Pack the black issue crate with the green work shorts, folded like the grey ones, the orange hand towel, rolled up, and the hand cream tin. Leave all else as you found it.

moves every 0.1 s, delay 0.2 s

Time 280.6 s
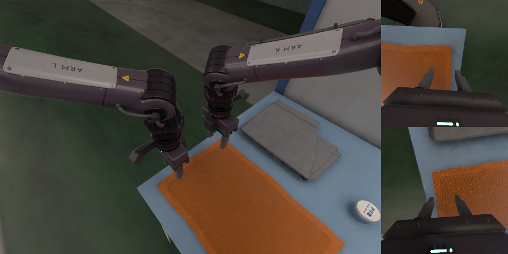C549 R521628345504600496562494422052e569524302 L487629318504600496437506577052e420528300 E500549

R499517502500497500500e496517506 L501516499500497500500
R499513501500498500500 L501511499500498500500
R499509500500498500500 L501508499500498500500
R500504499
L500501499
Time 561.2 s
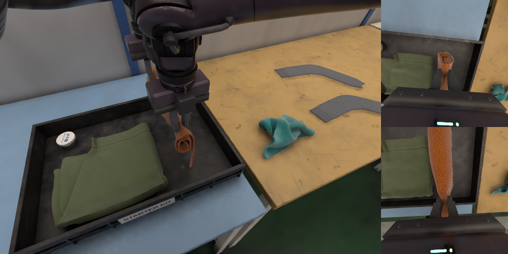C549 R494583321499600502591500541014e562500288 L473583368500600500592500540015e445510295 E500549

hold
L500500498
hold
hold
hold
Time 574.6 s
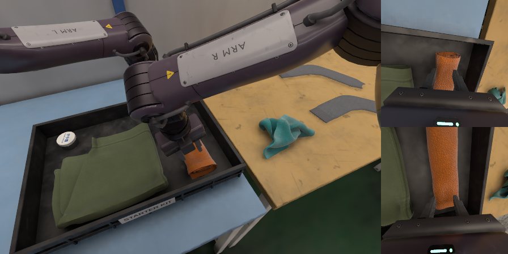C549 R500615324523596513588473539042e548513297 L480615371524596511588474539040e422530301 E500549

R504488497498500505505 L501488502499500504500
R506488496498500505500 L501488503498500504500
R506488496497500505500 L500488503498500504505
R505488496497500505500 L501488503499500503500
R505487497498500505500 L500488503499500503500
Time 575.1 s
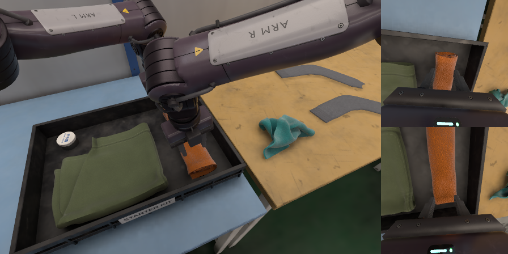C549 R502608324514599509590484540047e558510296 L480608373515599507590483540045e433526303 E500549

R505487496498500505500 L500489503498500504500
R504488496498500505503 L501489503499500504500
R503493498 L501493501
Re501498498 L500497499
hold
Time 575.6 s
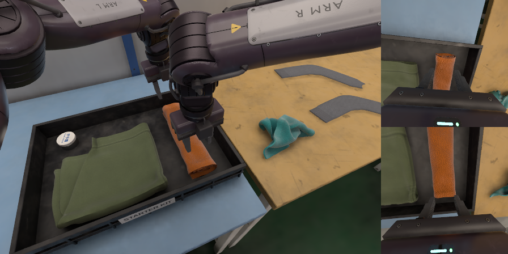C549 R505602322504600504591495541047e569509294 L480602376509600504591490541050e443524303 E500549

R499499498500500500500
hold
hold
hold
hold
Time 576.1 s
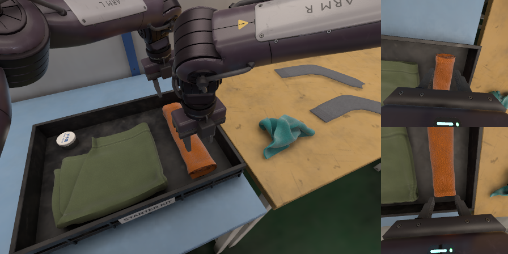C549 R505601322503600504591495541050e569508293 L480601376508600504591491541050e444524303 E500549

hold
R500500499
hold
R499500499 L499500497
hold
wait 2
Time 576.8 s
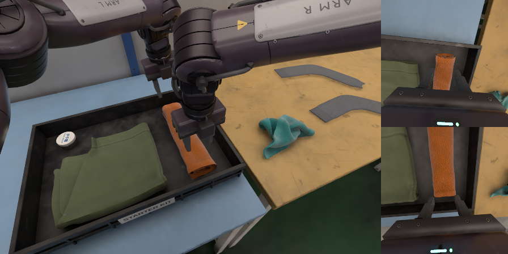C549 R505601322503600504591495541050e569508294 L480602375508600504591491541050e443524303 E500549

hold
R500504501499501501518 L501504496499500501519
R499509503499501501528 L503509494498500502528
R500511504499500501500 L504512494498500503500
R500512504499500502535 L504512493499500503537
R500512504500500502500 L504511493499500503500
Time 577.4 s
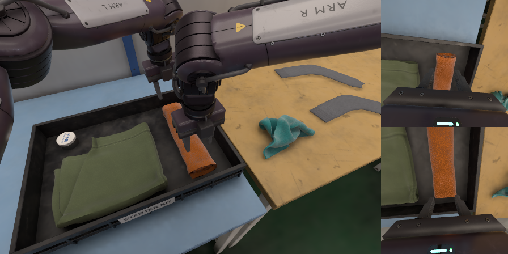C549 R505603323502600503592497540053e569509295 L481604375507600503591493541050e445525303 E500549

R499510504500500502515 L504510493499500503518
R499510504499500502500 L505511493499500503500
R499511504499500502500 L505511493499500503500
R499511504500500502500 L504510494499500503500
R499511504500500502500 L504510494499500503500
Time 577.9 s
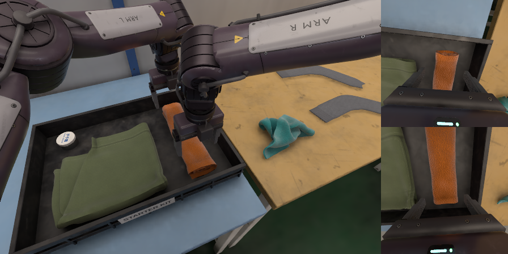C549 R504610326499600501592500540097e569514297 L483610372501600500591499541097e449528304 E500549

R499510501 L502510495499500502500
R500510499500500501500 L500510497
R500509499500500501500 L499510498
R500509499 L499510498500500501500
R500510499 L499510498
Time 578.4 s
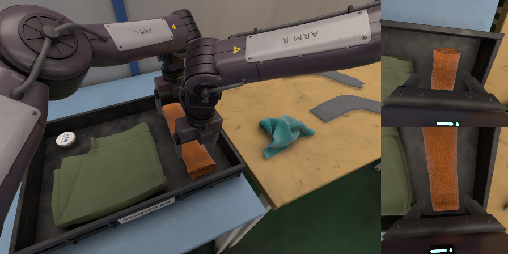C549 R504616328496600500592503540097e570518299 L485616370497600498591504541097e453531304 E500549

R500510499500500501500 L500509498
R499510499 L500509498
R499510498499500501500 L500510498
R500510499 L499510498499500501500
R500509499500500500494 L499510498499500501494
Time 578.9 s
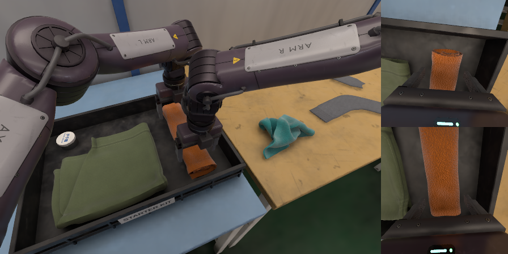C549 R504622328495600500591505540097e570521301 L485622370496600498591504541097e454534305 E500549

R500510499 L500510498
R500509499500500501487e498504502 L499509498500500501487
R499505499 L498505498
R499500498500500501480 L499501497500500501486
R498499498 L498499497
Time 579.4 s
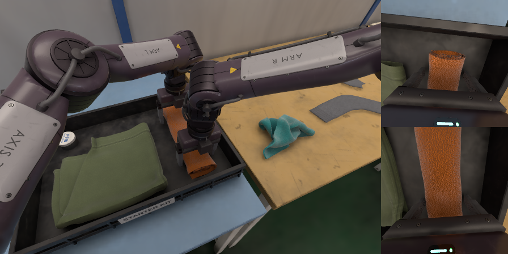C549 R504628328494600499591506540097e570524302 L485628370494600497591506541091e456538306 E500549

R498499499500500501493 L498499497500500501493
R498499499 L497499497
R499499498499500501494 L498499497500500501493e505500499
R498499498 L497499498
R498499498500500501493 L498499497499500501493
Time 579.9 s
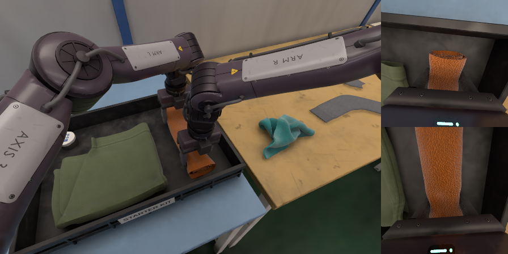C549 R503628328492600499591508540070e570524302 L484628370493600497591508541070e457538306 E500549

R498500498500500501500
R499500499500500501493 L498499497500500501494
R499499499500500501500
R498499498499500501493 L498499498500500501493
R498500498499500501500 L498500497
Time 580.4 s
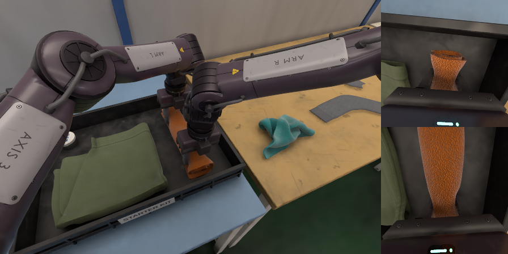C549 R502628327490600498591510540050e571525302 L484628370491600496591510540051e458538305 E500549

R499500498500500501500 L497500497
R498500498500500501500 L497500498499500501500
L498499498
L499500497
hold
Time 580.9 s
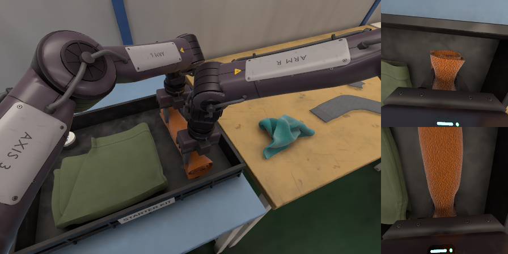C549 R502628327489599497591512540043e572525302 L483628370490599495591512540044e459538305 E500549

hold
hold
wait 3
L498499497
hold
hold
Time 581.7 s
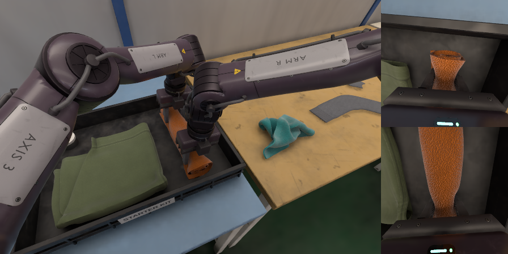C549 R501628327488599497591512540043e571525302 L483628369489599495591512540044e459539305 E500549

L499500498
R500500499500500500511 L499500498500500500511
L500500498501500500500
R499500499500500500517 L500500498501500500517
R500499499501500499500
R500499500501500499508 L500499499501500499510
R500499500
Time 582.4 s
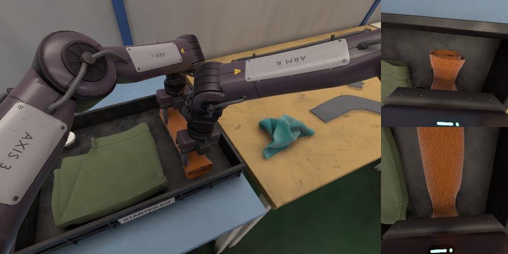C549 R501628327488599497591512540057e571525303 L483628369489599495591512540056e458538305 E500549

R501499499500500499506 L500499498501500499505
L500499498
R501499500501500499505 L500499499500500499505
hold
R501500499501500499505 L500499498501500499506
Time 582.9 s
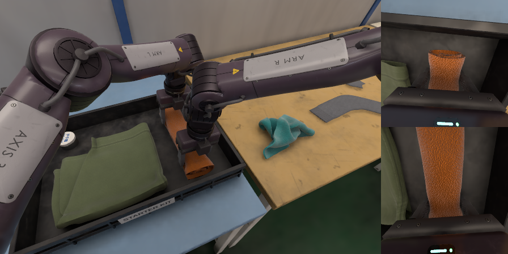C549 R502628327490599497591510540071e571525302 L483628369491600496591510540071e457537305 E500549

L500499498
R500499499500500499500
R500499499500500499500 L501500498500500499500
R501498500 L501499498
R501493500501500499500 L500493498500500499500
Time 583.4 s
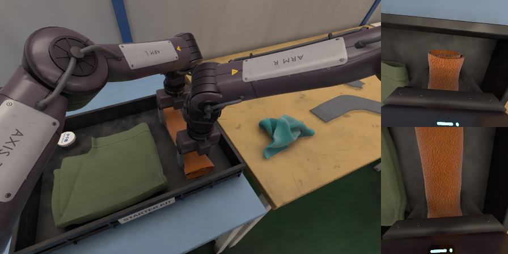C549 R502628327492600499591508540081e570524302 L483628370492600497591508540082e456537306 E500549

R500487499 L499487498501500499500
R499485498500500499500 L499484498501500499500
R500485498500500499503 L499484498500500499500
R500485499501500499500 L500485498500500499500
R500485500501500499500 L500486498
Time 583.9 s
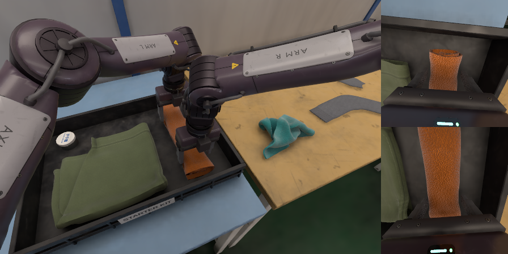C549 R503624327493600499591507540081e570522301 L484624370494600498591506540082e454534305 E500549

R500485499 L499485498501500499500
R500485499500500499500 L499485498
R500485499500500498500 L499485498500500499500
R500485498 L500485498500500499500
R501486497501500499500 L498486500501500499500
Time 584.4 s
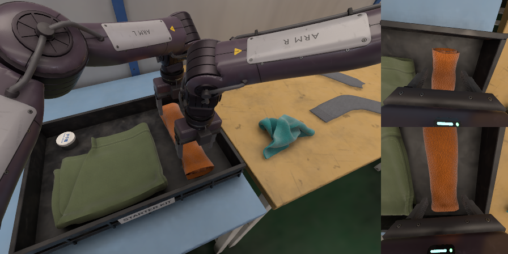C549 R503615327495600500591505540084e570518299 L484616370496600499591505540082e452529304 E500549

R503487496 L497487502501500499500
R504487496500500499500 L496487503500500499500
R504487496500500499500 L496487504500500499500
R503488495501500499500e500491495 L496487504
R503488495 L496487503501500499500
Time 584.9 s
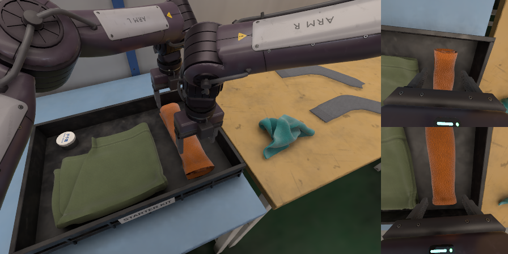C549 R504608326497600501591502540084e571514297 L483608371498600499591502540082e452526303 E500549

R504487495500500499500 L496487503
R504488495500500499500 L496489503500500499500
R502493497 L498494501
L500498499
hold
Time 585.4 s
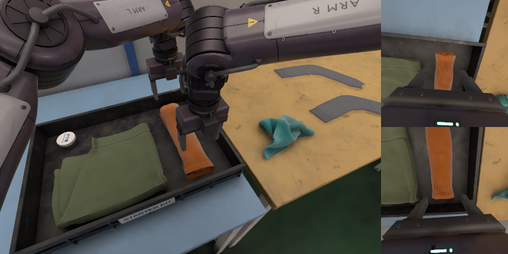C549 R506602324498600502591501540084e573510294 L481602374499600500591501540082e454525302 E500549

hold
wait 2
R500499498
hold
hold
R499499499
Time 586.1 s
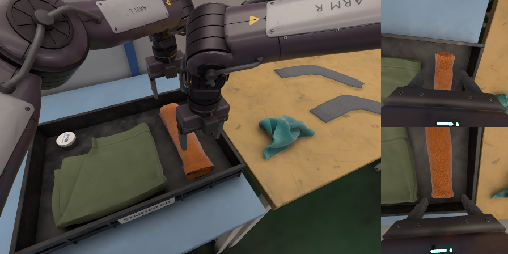C549 R506601324499600502591501540084e573509294 L481601375499600500592501540082e454525302 E500549

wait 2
R503498498500500500526 L496499497501500500528
R506497497 L494498496
R508496496500501500500 L491497495
R510496495 L490496495501500500500
R513495494500501499500 L488495495
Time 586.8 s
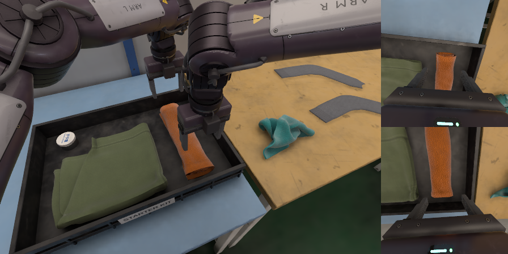C549 R507601324499600501591501540090e574509293 L480601374499600501592500540082e452524302 E500549

R516494493500502499500 L486495494501500500500
R518493492500502500500 L483495493502500500500
R521491492500502500500 L482494492502500500500
R522491491500503500500 L480494492502500500500
R522492491500503500500 L478494491502500500500
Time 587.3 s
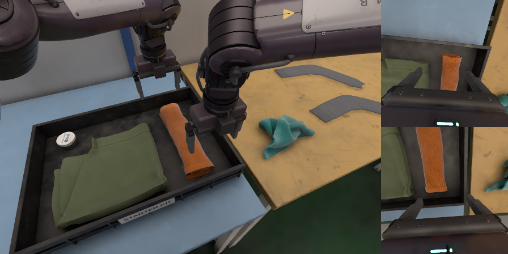C549 R515598321499600502593500538110e581508289 L473599372499600503592499540110e442520301 E500549

R522492491e516497486 L476494490502500500500
R522491492499502499500e514492483 L476493490503500499500
R522491492499503499500e512491482 L475493490503500499500
R522491491500503500500e514495483 L475493490502500500500
R522492491500502500500e516499484 L475495489502500501500
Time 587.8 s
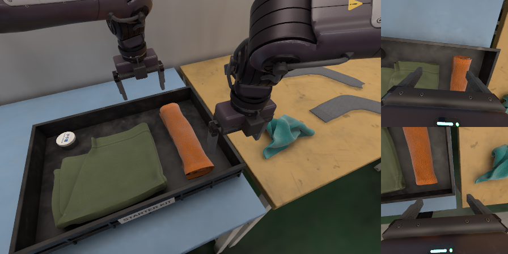C549 R527593317499600501594500533110e592506281 L461595368500600507592497540110e426515296 E500549

R522492491500502500500 L476495489502500500500
R522492492500503499500 L476495490502499500500e480496487
R522491492500503499500 L476495490502500500500e481496486
R522491491 L476496489503500500500
R522491491499502500500e512501483 L476497489503500500500
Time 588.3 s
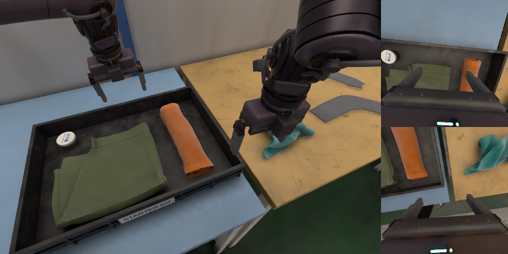C549 R540589313499600501596500529110e602506272 L447593363500599512591495540110e412513288 E500549

R522492491499503500500e509497480 L477497489502500500500
R522492492500503499500e509499482 L477497489502500500500
R520492493500502499500e509502487 L476498488502500500500
R517493493e508504490 L477497487503500500500
R514495494500501500500e506504492 L477497487
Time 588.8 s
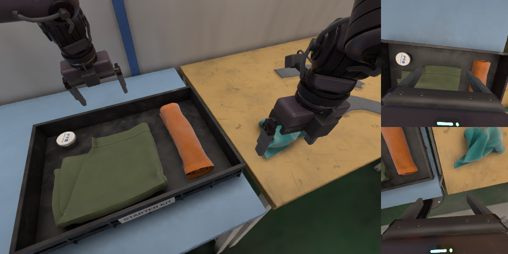C549 R552584309500600501597500524110e610506261 L434591357500599517591493540110e400512279 E500549

R512496495500502500500 L477498486502500500500
R509496496 L477498486503500500500
R506497497 L477498485503500501500
R503498498 L478498484502500501500
L479498484502500500500
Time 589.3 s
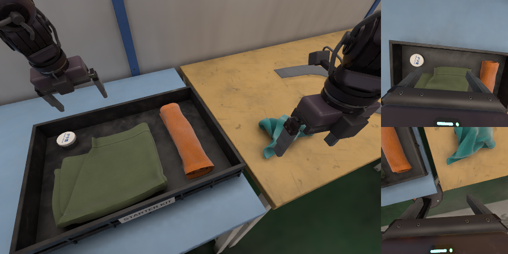C549 R560582307500600500598500522110e614509256 L421590350500598522591491539110e388516268 E500549

L479498485502499500500
L480498485502500500500
L483499486502500500500
L485499487502500500500
L486498488502500500500
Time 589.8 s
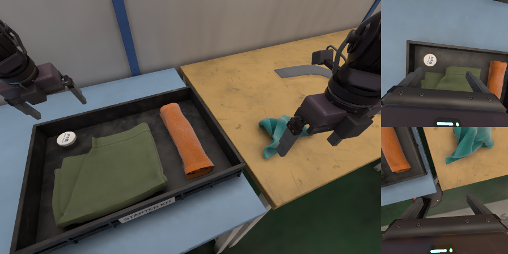C549 R560581307500600500598500522110e615509255 L410589342500597526591490539110e379522257 E500549

L488499490
L490499491
L492499492501500500500
L494499493
L495499495
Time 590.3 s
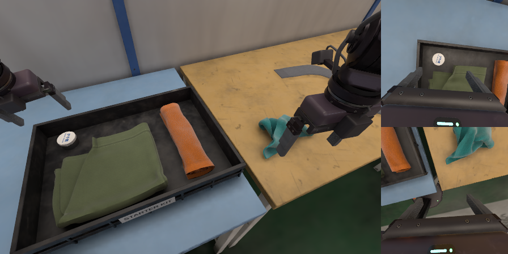C549 R560581307500600500598500522110e615509255 L402589337500596528591488539110e374529249 E500549

L498499497
hold
hold
hold
hold
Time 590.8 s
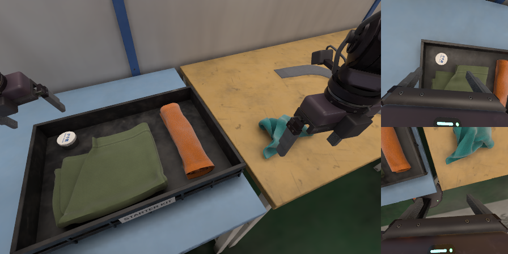C549 R560581307500600500598500522110e615509255 L400589335501596529591488539110e373532247 E500549

R502500499 L501499499
hold
R501499499
L501499499
L501499499
hold
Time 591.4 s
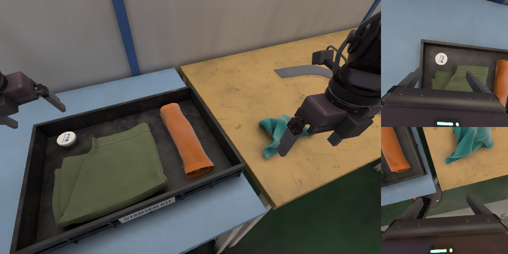C549 R561581307500600500598500522110e615509255 L400589335500596529591488539110e373532247 E500549

hold
hold
hold
hold
hold
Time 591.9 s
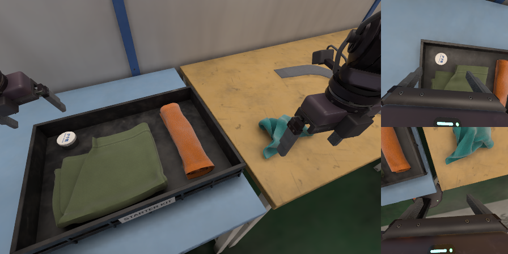C549 R561581307500600500598500522110e615509255 L400589335500596529591488539110e373532247 E500549

hold
hold
hold
hold
hold
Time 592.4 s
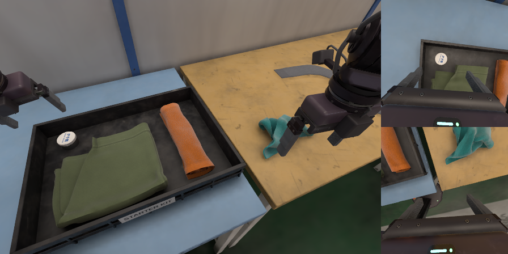C549 R561581307500600500598500522110e615509255 L400589335500596529591488539110e373532247 E500549

done
